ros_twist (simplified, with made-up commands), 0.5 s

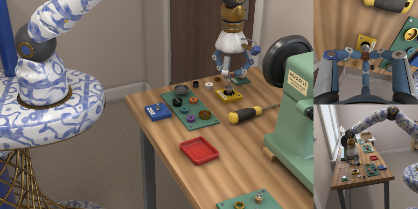R 604 -16 72, 1 0 -100, -100 -6 -1, 21, tips 0 -20 132, 15 9 132, -16 9 133. Base. Camera 306 -1210 738, 6 85 -53, 100 -8 -3

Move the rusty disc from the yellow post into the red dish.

twist: {linear: {x: -0.057, y: -0.113, z: 0.032}, angular: {x: 0.00, y: 0.00, z: -0.52}}
gripper: {position: 0.006}
thumb: {thumb_x: 0.000, thumb_y: 0.000, thumb_z: 0.000}
index: {index_x: 0.000, index_y: 0.000, index_z: 0.000}
middle: {middle_x: 0.000, middle_y: 0.000, middle_z: 0.000}
cmd_vel: {linear: {x: 0.000, y: 0.000}, angular: {z: 0.000}}
